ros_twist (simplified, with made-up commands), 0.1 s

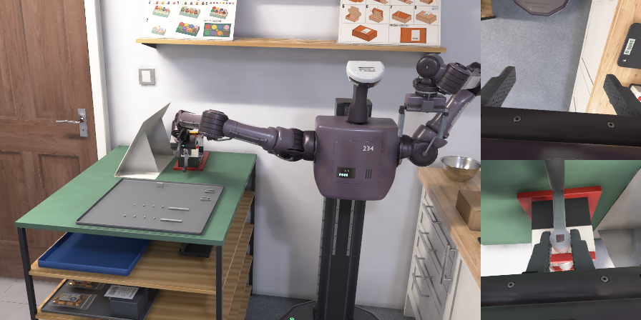R -276 -703 104, -69 -4 -72, 6 -100 0, 23. L 259 164 384, 0 0 -100, 0 100 0, 110. Base. Camera 1739 -234 779, -94 -10 -33, -11 99 2

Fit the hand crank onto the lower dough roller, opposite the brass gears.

right_twist: {linear: {x: -0.037, y: 0.001, z: 0.001}, angular: {x: 0.00, y: 0.00, z: 0.00}}
right_gripper: {position: 0.000}
left_twist: {linear: {x: 0.000, y: 0.000, z: 0.000}, angular: {x: 0.00, y: 0.00, z: 0.00}}
left_gripper: {position: 0.110}
cmd_vel: {linear: {x: 0.000, y: 0.000}, angular: {z: 0.00}}
